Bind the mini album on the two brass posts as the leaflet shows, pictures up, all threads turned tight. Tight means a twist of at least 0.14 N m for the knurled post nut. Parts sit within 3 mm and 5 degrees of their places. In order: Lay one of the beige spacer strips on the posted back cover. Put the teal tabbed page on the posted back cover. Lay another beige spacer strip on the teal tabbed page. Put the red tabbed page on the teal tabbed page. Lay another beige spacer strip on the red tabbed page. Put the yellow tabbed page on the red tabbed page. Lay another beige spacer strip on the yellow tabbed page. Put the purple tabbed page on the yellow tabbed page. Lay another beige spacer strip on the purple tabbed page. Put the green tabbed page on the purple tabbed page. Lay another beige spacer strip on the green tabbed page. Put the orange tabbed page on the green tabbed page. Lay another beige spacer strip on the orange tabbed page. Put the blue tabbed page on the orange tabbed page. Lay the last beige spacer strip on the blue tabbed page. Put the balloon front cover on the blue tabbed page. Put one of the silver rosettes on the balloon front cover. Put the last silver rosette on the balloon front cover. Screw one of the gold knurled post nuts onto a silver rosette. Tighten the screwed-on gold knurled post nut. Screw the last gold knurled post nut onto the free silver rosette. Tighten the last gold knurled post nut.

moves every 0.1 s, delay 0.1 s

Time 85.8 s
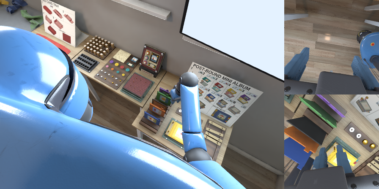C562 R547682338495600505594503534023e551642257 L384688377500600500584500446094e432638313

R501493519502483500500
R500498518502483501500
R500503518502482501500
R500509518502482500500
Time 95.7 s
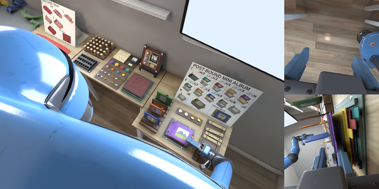C562 R568720291424518563515598491026e568650226 L384688377500600500584500446094e432638314

R515496488
R521495484499500500500
R522496488496503499500
R519499498492506498500
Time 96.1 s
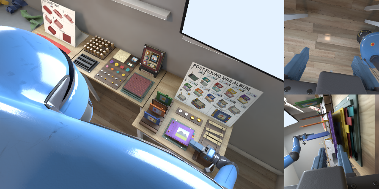C562 R574719286424518563515598490026e570650225 L384688377500600500584500446094e432638313

R515501505488509498500
R514502508486511497500
R514503509486511497500
R515503509486511497500
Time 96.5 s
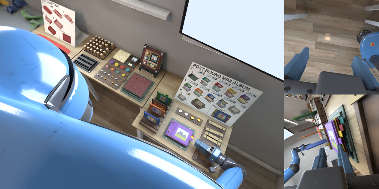C562 R582719287433531568516595472026e563651221 L384688377500600500584500446094e432638314

R516502509486511497500
R515502509486511497500
R515503508486511496500
R515503507486511496500
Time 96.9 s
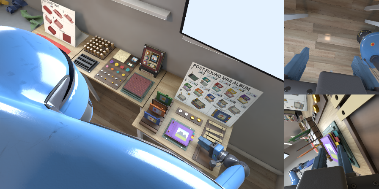C562 R589720291446549569513585449026e558652219 L384688377500600500584500446094e432638314

R515502507486511497500
R515502508486511497500
R515502507486511497500
R515502506486511497500
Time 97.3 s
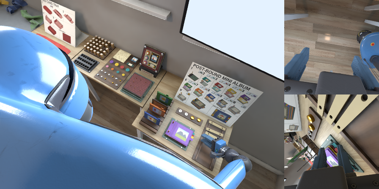C562 R596721294461566564507571430026e556652218 L384688377500600500584500446094e432638314

R515502506486511497500
R514502507486511497500
R515501507486511497500
R515501506485511497500
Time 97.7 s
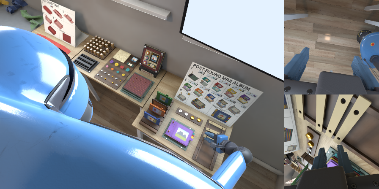C562 R602723297474581553497554416026e556652220 L384688377500600500584500446094e432638314

R514502505485511497500
R515501505486511496500
R515501505486511497500
R514501505486510497500
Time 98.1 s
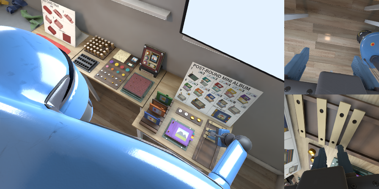C562 R609723299486592537484535408026e560652224 L384688377500600500584500446094e432638313

R514501505486510497500
R514500505485511497500
R513500505486511497500
R512500505487510497500
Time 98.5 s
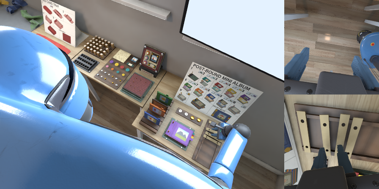C562 R615724302495598518470515406026e567650233 L384688377500600500584500446094e432638314

R510499503489508497500
R508499502492506498500
R504499501495503499500
hold
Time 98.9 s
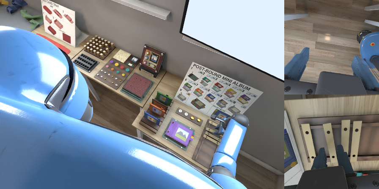C562 R619724303500600501458501409026e572646241 L384688377500600500584500446094e432638313

hold
hold
R500508500501500501500
R500515501
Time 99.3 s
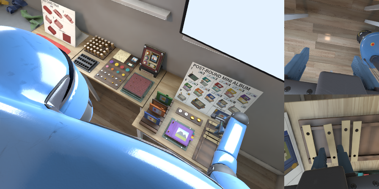C562 R620724304500600500457500409026e572646242 L384688377500600500584500446094e432638314

R500516501
R500514501
R500509500
hold
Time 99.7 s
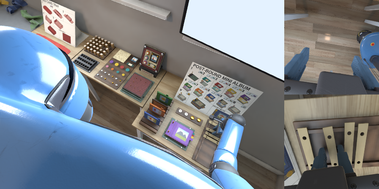C562 R620731304499600500457500410026e574645244 L384688377500600500584500446094e432638313

hold
hold
R500499500500500500474
hold
R500500500
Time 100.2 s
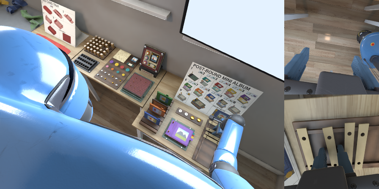C562 R620731304499600500457500410026e574645244 L384688377500600500584500446094e432638314

hold
hold
hold
R500499500
R499493500
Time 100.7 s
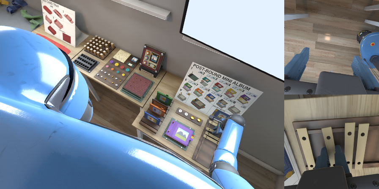C562 R620731304499600500457500410017e574645244 L384688377500600500584500446094e432638314

R497486500500498500500
R488484500500492500500
R478485500500486500500
R473485500500483500500
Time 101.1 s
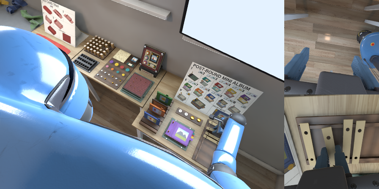C562 R617726304499600500462500407017e571646242 L384688377500600500584500446094e431638313

R472486500500482500500
R471487500500482500500
R471489500500482500500
R472492501500481500500
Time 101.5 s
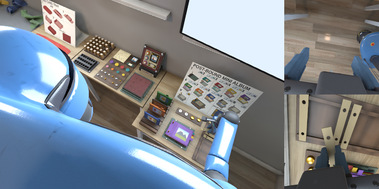C562 R605720304500600500489500401017e564649236 L384688377500600500584500446094e432638314

R472494501500481501500
R472496500500482501500
R472498501500482500500
R472499500500482500500
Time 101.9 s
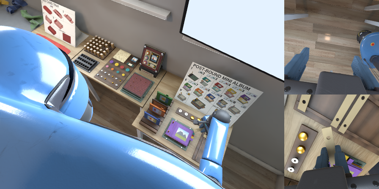C562 R593717305500600501517501402017e559651232 L384688377500600500584500446094e432638314

R472498501500482500500
R472498500500482500500
R472499500500482501500
R472499501500482501500
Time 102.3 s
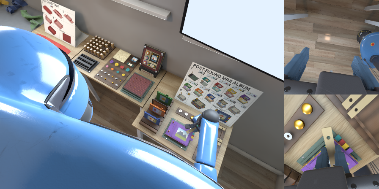C562 R580716305501600500544500410017e556651229 L384688377500600500584500446094e432638314

R471498501500481500500
R471498501500481500500
R472498501500482500500
R473498500500483500500
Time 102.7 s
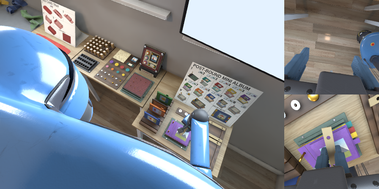C562 R567715305500600500568500427017e554652226 L384688377500600500584500446094e432638314

R475499500500484501500
R482499500500488501500
R489499500500493500500
R495500500500497500500
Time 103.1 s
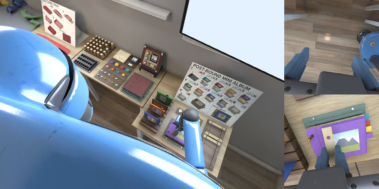C562 R557715306500600500583500444017e553652226 L384688377500600500584500446094e432638314

hold
hold
R496500502
R492501505
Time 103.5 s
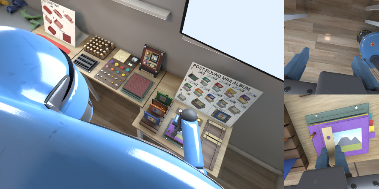C562 R555715306500600500585500447017e552652226 L384688377500600500584500446094e432638314

R487503508499499500500
R483503511499499501500
R485502510
R490502506
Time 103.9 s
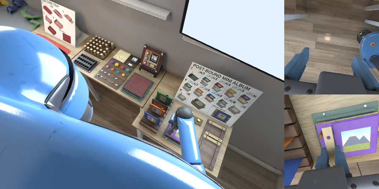C562 R550716309500600499585500447017e552651230 L384688377500600500584500446094e432638314

R495505503
R499509501
R500514499
R500517499
